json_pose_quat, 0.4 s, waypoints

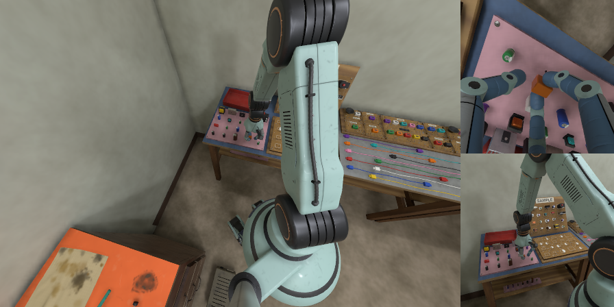R 378 -174 45, 0 0 -100, 73 69 0, 21, tips 0 -24 146, 14 8 148, -14 8 148. Base. Head -32 61. Camera 29 176 727, 41 -26 -87, -53 -85 0
{"arm": {"position": [0.378, -0.174, 0.045], "rotation": [0.000, 0.396, 0.918, 0.000], "gripper": 0.021, "thumb": [0.000, -0.024, 0.146], "index": [0.014, 0.008, 0.148], "middle": [-0.014, 0.008, 0.148]}, "base": [0.000, 0.000, 0.000], "head": [-0.557, 1.065]}

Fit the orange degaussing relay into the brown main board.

{"arm": {"position": [0.326, -0.288, 0.064], "rotation": [-0.001, 0.396, 0.918, 0.000], "gripper": 0.006, "index": [0.006, 0.007, 0.145], "middle": [-0.007, 0.007, 0.145]}, "head": [-0.557, 1.063]}
